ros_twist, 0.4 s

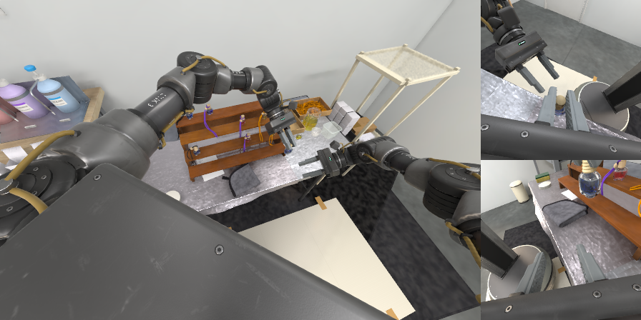R 555 -49 110, -45 76 -47, 86 51 0, 48. L 570 37 206, -41 -71 -58, -87 50 0, 15. Camera 115 32 696, 51 26 -82, 45 -89 0

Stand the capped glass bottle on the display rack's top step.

right_twist: {linear: {x: -0.017, y: -0.061, z: 0.016}, angular: {x: 0.00, y: 0.00, z: -0.70}}
right_gripper: {position: 0.048}
left_twist: {linear: {x: 0.138, y: 0.120, z: 0.115}, angular: {x: 0.00, y: 0.01, z: 0.72}}
left_gripper: {position: 0.000}
